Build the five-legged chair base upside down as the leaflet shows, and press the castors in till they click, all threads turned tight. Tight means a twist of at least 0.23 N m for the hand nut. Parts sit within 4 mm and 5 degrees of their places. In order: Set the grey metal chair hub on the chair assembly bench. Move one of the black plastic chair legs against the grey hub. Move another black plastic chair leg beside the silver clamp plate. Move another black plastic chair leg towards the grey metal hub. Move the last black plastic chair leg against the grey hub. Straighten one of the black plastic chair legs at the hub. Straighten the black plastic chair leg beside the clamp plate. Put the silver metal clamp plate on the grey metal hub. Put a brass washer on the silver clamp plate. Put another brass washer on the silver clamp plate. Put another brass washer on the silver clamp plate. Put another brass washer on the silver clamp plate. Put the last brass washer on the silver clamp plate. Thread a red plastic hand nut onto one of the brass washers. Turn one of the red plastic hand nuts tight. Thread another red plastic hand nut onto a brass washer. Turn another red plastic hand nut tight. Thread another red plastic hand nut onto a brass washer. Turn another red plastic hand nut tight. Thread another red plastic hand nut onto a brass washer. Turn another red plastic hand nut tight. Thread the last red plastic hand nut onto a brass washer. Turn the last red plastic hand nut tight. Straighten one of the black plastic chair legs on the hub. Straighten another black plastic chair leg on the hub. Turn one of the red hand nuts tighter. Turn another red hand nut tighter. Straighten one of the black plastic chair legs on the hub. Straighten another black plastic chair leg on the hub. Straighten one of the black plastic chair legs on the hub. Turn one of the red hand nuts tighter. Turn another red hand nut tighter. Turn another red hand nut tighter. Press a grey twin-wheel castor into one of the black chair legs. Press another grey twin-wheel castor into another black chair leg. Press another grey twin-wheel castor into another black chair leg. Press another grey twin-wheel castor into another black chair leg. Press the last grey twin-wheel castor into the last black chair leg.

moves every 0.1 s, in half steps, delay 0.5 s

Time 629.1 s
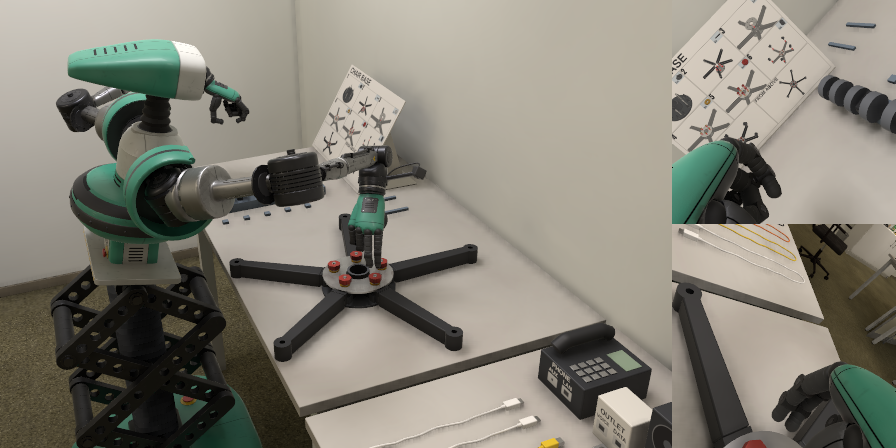C528 R517715612500600500478500402038t515520624i523574625m507573625r490540566l479539560e478647570 L417697781500600500401501489021t517478607i517428608m507456575r491460566l478461560e318671749

R550506601500460500500
R550506601501460497500e509510593
R552506600501462497500e500508594
R552504600501462497500
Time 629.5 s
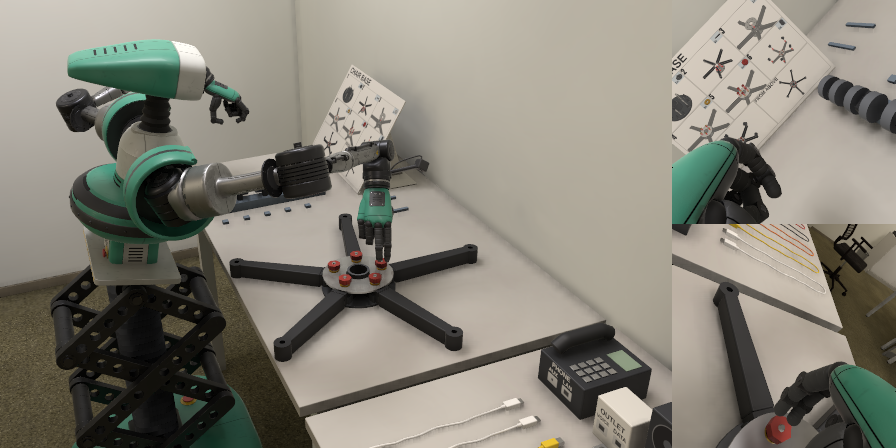C528 R524716624500600500493500400051t515514624i523580625m507580625r490540566l479539560e482647579 L417697781500600500401501489021t517478607i517428608m507456575r491460566l478461560e318671749

R548506602502460499500
R541506604502454499500
R524508606501448497500
R494506606501438497500
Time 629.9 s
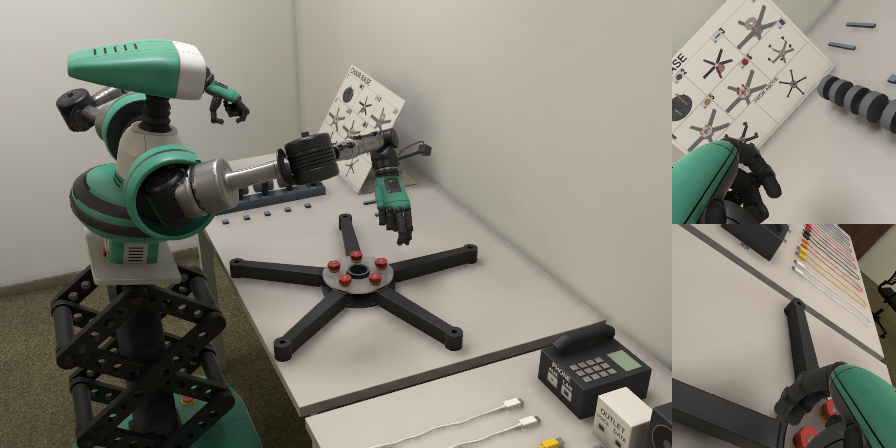C528 R535717644500600499521499402052t515513624i523580625m507580625r490540566l479539560e485650598 L417697781500600500401501489021t517478607i517428608m507456575r491460566l478461560e318671749

R464506600501432497500e491486521
R435506584503430497500e498468488
R413504566503432497500e503466469
R399504550502438499500e503466467
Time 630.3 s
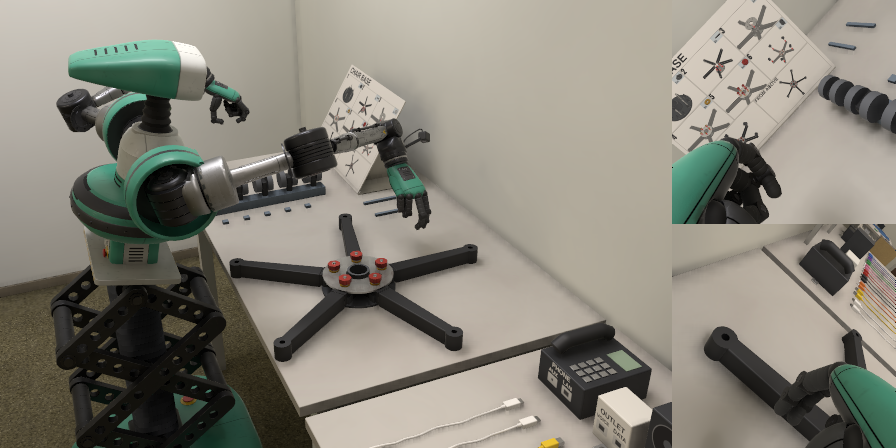C528 R544718666499600500550500413052t515513624i523580625m507580625r490540566l479539560e483654618 L417697781500600501401501489021t517478607i517428608m507456575r491460566l478461560e319671749

R393504539503442501500e502470470
R395504534503444501500e501476474
R401504532502448499500e498478484
R420506525500458500500
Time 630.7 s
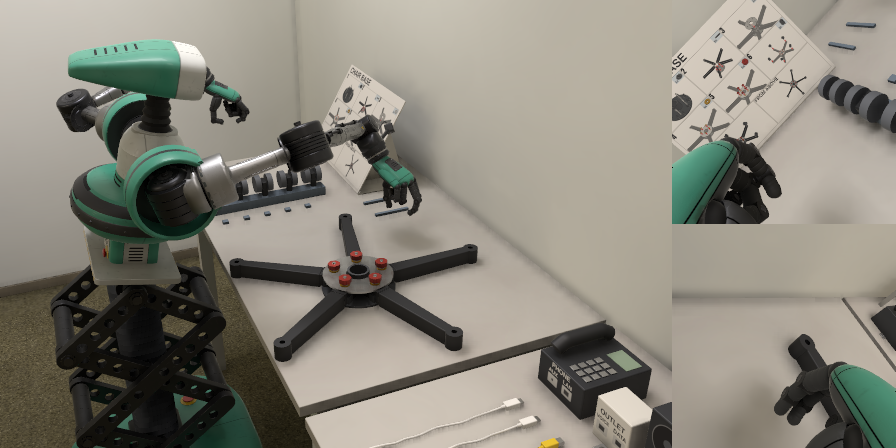C528 R536720686501600500585499447052t515513624i523580625m507580625r490540566l479539560e481653624 L417697781500600500401501489021t517478607i517428608m507456575r491460566l478461560e318671749

R443502519501470502500
R472498510501484502500
R490500502
hold
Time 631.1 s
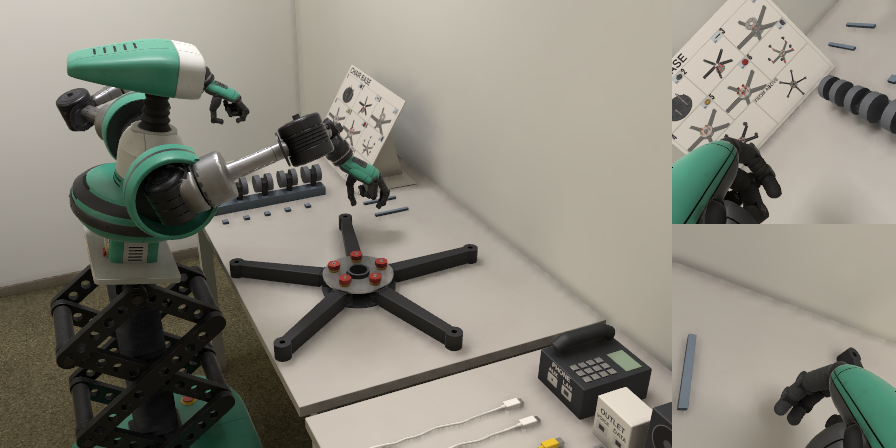C528 R514721694501600501599499486052t515513624i523580625m507580625r490540566l479539560e481646617 L417697781500600500401501489021t517478607i517428608m507456575r491460566l478461560e318671749

hold
hold
hold
hold
